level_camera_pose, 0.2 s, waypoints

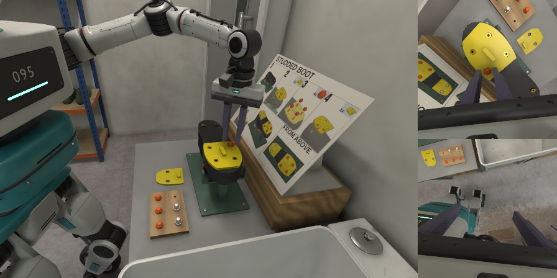R -293 89 193, 0 100 0, -12 0 -99, 128. L 88 346 550, 0 100 0, -93 0 36, 27. Base. Camera 536, 3 54 84, 100 -6 0
R427522298500600500488500401128 L522587387500600500407500536027 B500500500

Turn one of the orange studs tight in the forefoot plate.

L522587387500600500400500490027
